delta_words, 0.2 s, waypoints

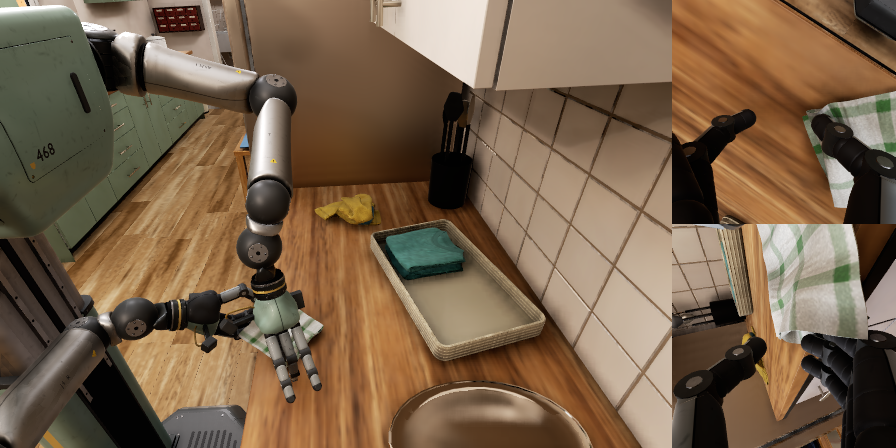R -200 580 558, 82 37 43, -33 93 -17, 29, tips 0 -25 145, 23 22 147, 0 22 147, -23 22 147. L -114 583 419, 13 94 -31, -41 34 85, 48, tips 0 33 144, 23 -101 130, 0 -32 147, -23 -100 131. Base. Camera 1524, -2 55 84, 100 4 0

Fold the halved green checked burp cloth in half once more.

R left 2 away 3 cw 1 open 1t500500500i500515502m500500500r500500500 L right 0 tipaway 0 close 1t500500500i500499499m500500500r500497497 B500500500
